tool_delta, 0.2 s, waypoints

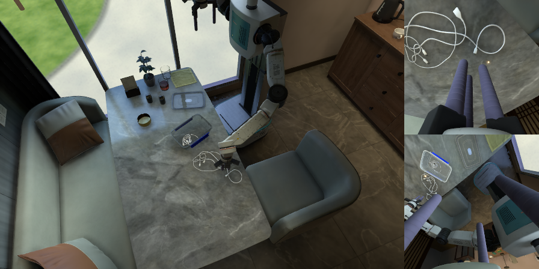R -36 786 1252, 0 100 0, -51 0 86, 116. L 78 1345 635, -1 100 1, 91 1 -42, 27. Camera 2218, -4 84 54, 100 5 0

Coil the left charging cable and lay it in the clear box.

R500500500500500500500 L496510500499500487500
